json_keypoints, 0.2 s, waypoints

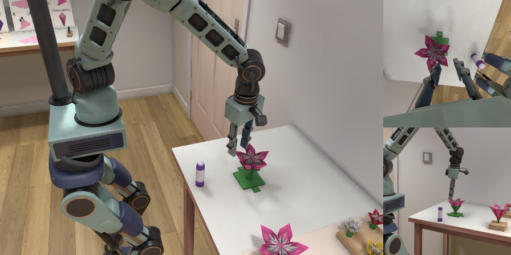R 422 -231 143, 5 12 -99, -94 -33 -9, 41. Base. Camera 38 -887 725, 27 78 -57, 95 -32 1
{"arm": {"points": [415.9, -245.1, 261.7, 450.8, -220.6, 145.5, 393.9, -240.9, 139.9]}, "base": [0.0, 0.0, 0.000]}

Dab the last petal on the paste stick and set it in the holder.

{"arm": {"points": [411.5, -235.2, 280.3, 452.6, -218.8, 164.7, 395.9, -239.3, 157.6]}}
